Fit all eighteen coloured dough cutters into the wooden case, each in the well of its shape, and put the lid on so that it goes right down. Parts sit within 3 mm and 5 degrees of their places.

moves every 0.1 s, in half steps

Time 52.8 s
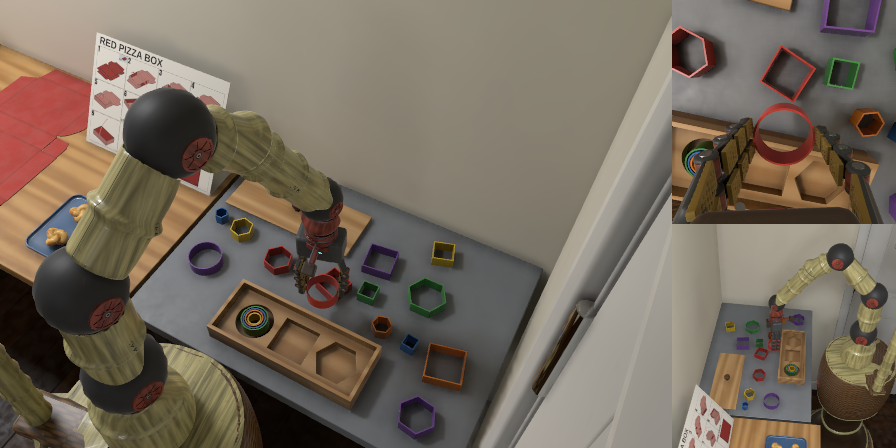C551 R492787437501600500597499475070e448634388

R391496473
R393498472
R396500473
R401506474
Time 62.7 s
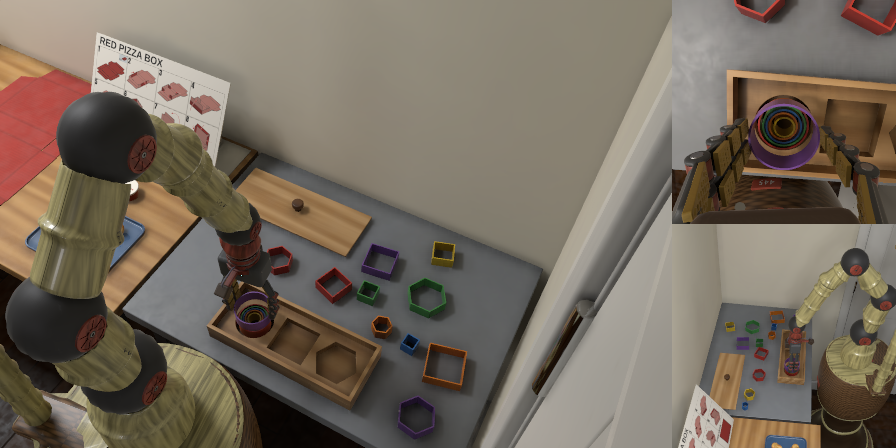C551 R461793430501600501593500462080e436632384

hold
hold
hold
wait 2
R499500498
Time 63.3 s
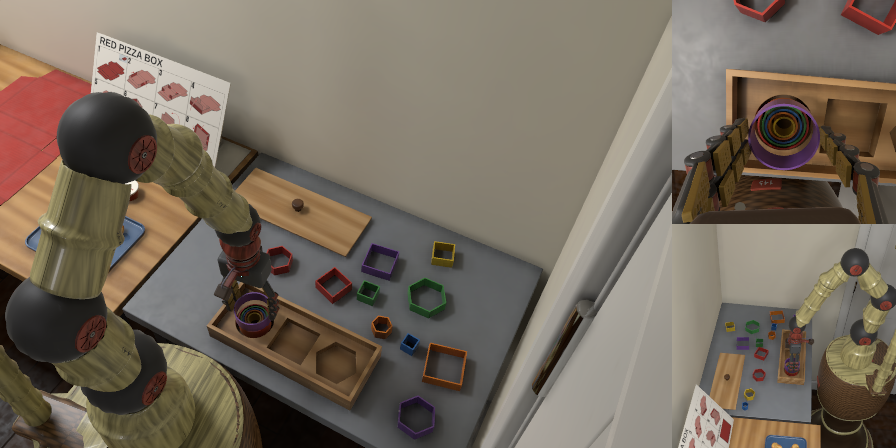C551 R461793429501600501593500462080e437632384

R499504498
R499506498
R501508497
R501508497
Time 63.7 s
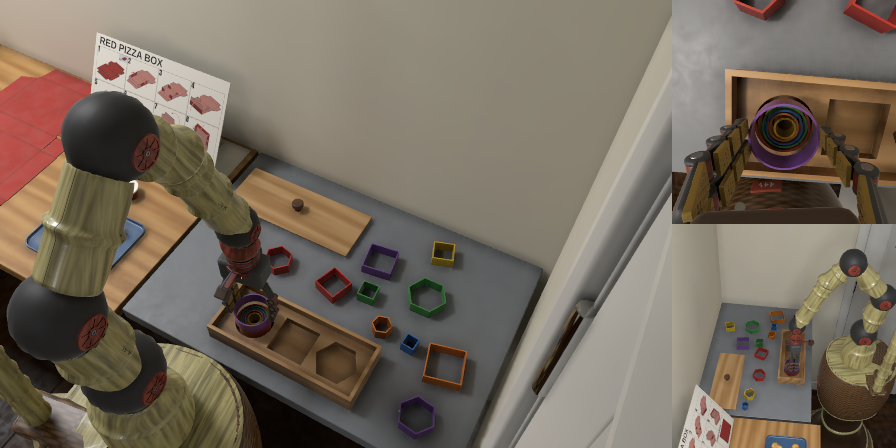C551 R461795429501600501593500462080e437633386

R501508497
R499508498
R499508498
R501508497
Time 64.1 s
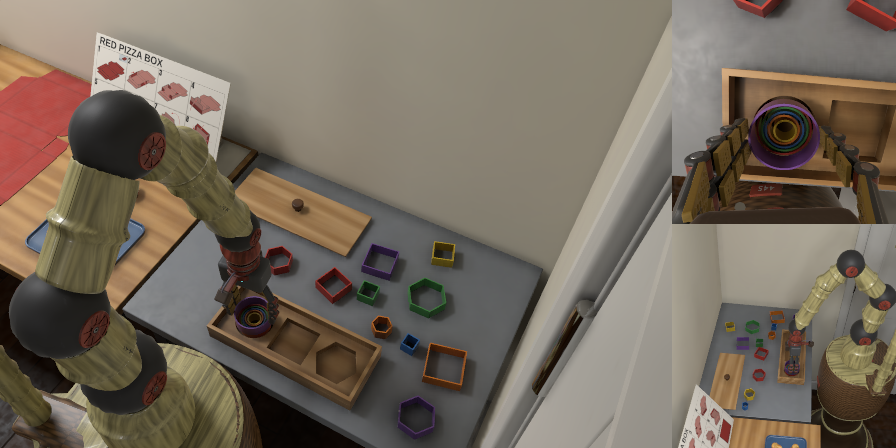C551 R460798429501600501593500462080e438634388

R501510497
R501510497
R501506497
hold
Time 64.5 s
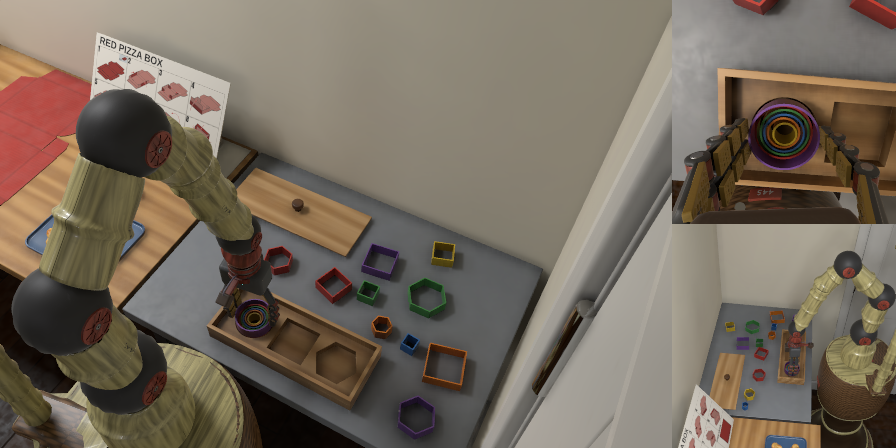C551 R461800429501600501593500462080e440636390

R501498497
hold
hold
R499500498
R499504498
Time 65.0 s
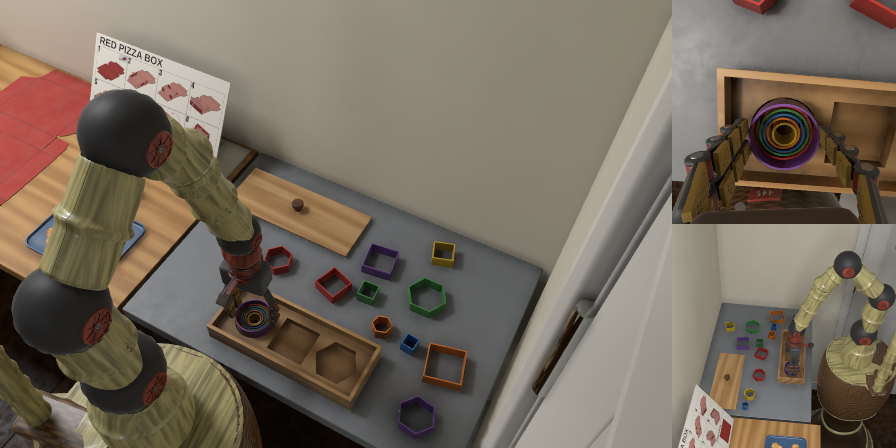C551 R461800429501600501593500462080e440636390

R499506498
R501508497
R501508497
R501506497
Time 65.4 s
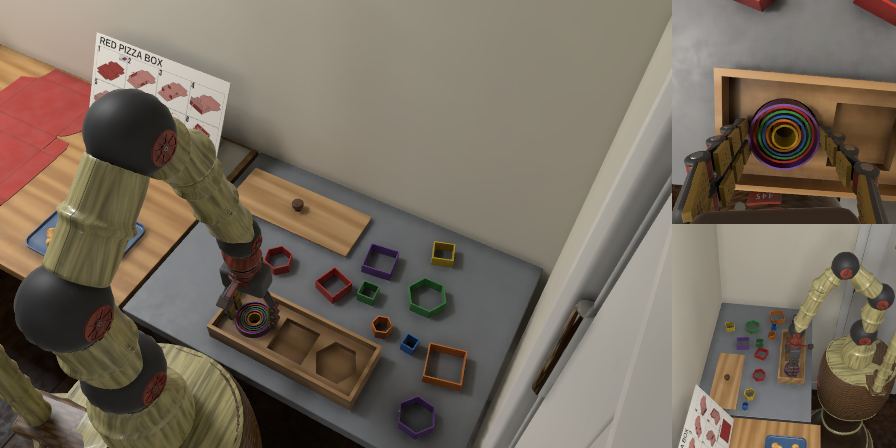C551 R460803429501600501593500462080e441637392

R502502499
R499500498
R499498498
hold
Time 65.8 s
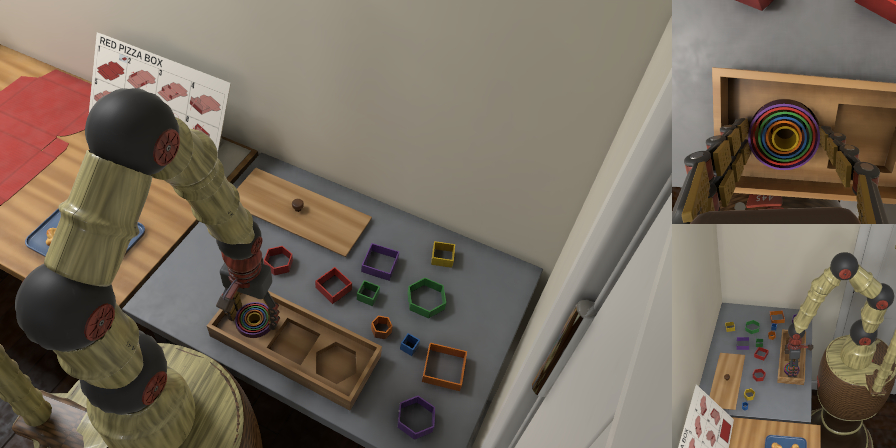C551 R460803429501600501593500462080e441638393

hold
R501498497501500502510
R501498497501500502507
R501498497500500500500
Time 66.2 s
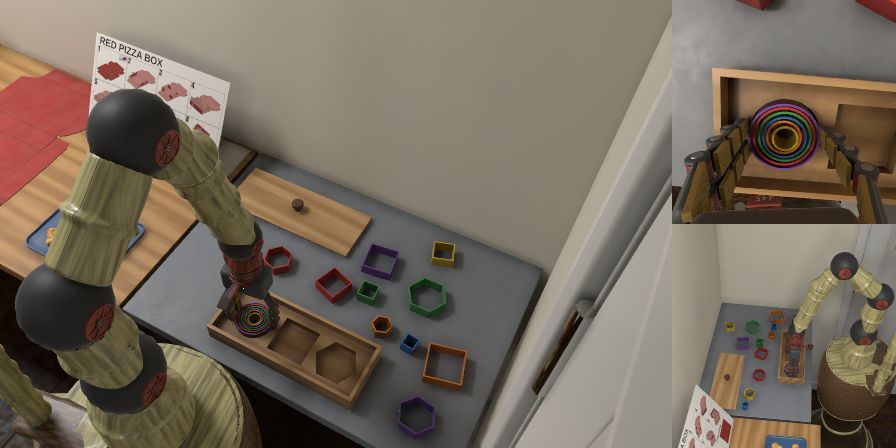C551 R460803429500600501593501462080e441638393

hold
hold
hold
R501486497
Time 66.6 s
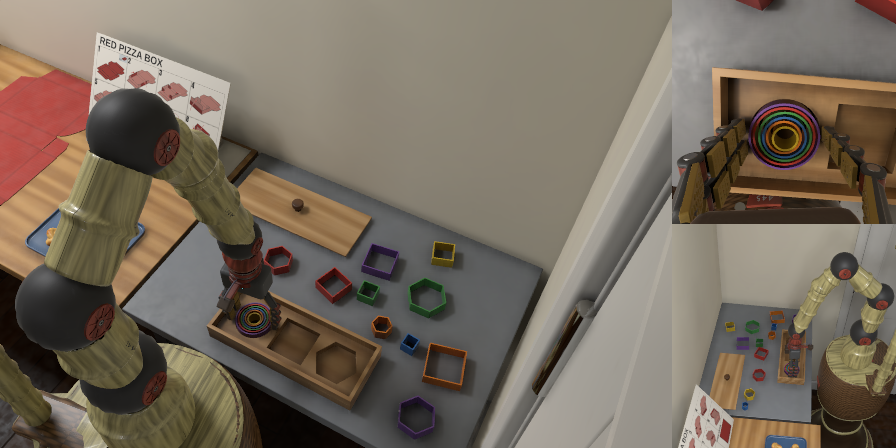C551 R460803429500600501593500462087e441638393

R501464497
R516448496500502500500
R547444490500504500500
R577454487498506501460
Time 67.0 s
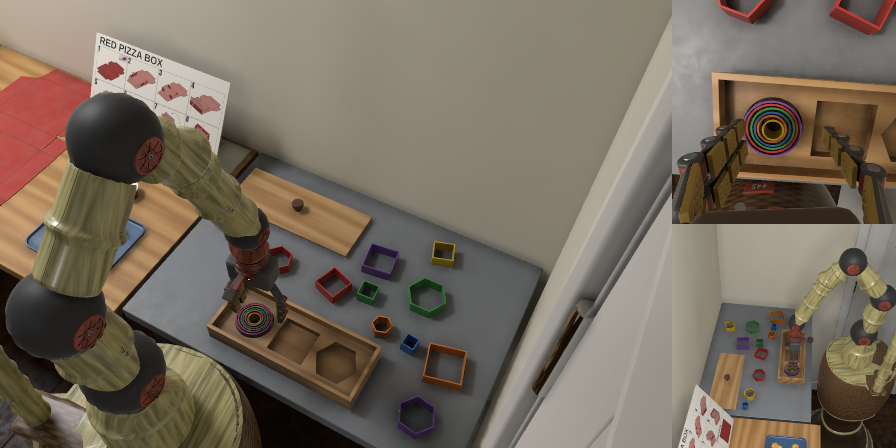C551 R467793428500600502592501461087e439633385

R597472485498508501460
R603490484498508501460
R604498481499508498500
R604498481498508496500
